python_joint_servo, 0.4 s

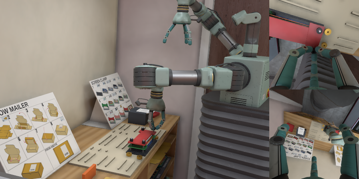R joints 132 9 -81 78 -107 144 113, 382 2 512, 0 0 -100, 0 100 0, 142, tips 0 -82 147, 71 41 147, -71 41 147. L joints 91 47 -103 126 -126 96 19, 395 205 91, 0 0 -100, 85 -53 0, 10, tips 0 12 146, 11 -7 147, -12 -7 147. Torso joints 412. Base. Camera -282 1517 577, 51 -84 -20, -85 -53 6
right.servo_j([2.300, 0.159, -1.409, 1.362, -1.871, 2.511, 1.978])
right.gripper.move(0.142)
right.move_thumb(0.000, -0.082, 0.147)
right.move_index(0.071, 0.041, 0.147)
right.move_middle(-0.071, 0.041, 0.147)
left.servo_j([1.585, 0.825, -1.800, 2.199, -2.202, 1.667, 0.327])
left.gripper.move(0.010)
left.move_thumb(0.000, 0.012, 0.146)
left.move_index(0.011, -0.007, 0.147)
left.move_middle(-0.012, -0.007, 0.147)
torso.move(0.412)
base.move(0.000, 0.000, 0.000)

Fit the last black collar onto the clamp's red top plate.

left.servo_j([1.567, 0.820, -1.806, 2.192, -2.217, 1.655, 0.333])
left.gripper.move(0.000)
left.move_thumb(0.000, 0.007, 0.144)
left.move_index(0.004, -0.002, 0.143)
left.move_middle(-0.005, -0.004, 0.143)
